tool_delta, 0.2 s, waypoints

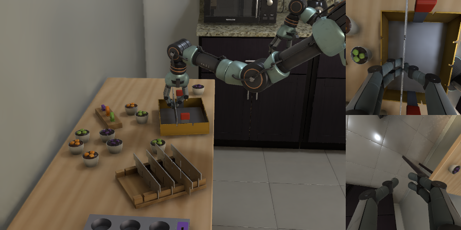R 463 597 1880, -29 96 5, -89 -25 -38, 19, tips 0 -19 146, 12 18 147, -12 17 147. L -3 677 1538, -9 98 19, 99 8 7, 0, tips 0 7 144, 12 -6 146, -12 -6 146. Base. Camera 756, -1 43 90, 100 2 0

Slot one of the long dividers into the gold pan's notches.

R500500500500500500501t500500500i500499500m500500500 L501501511500494501500t500473483i500524486m500524486 B500500500
